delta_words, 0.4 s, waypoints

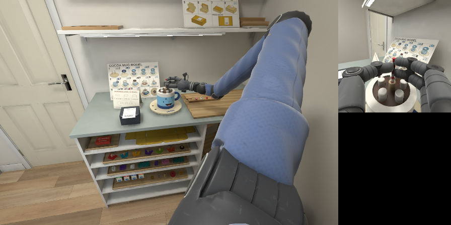R -23 357 977, -89 1 46, 46 1 89, 1, tips 0 -14 159, 15 9 160, -15 9 160. Base. Head -60 32. Camera 559, 0 53 85, 100 0 0

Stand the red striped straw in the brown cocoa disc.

R left 2 away 2 tipaway 0 close 1t500504497i500498498m500497498 B500500500
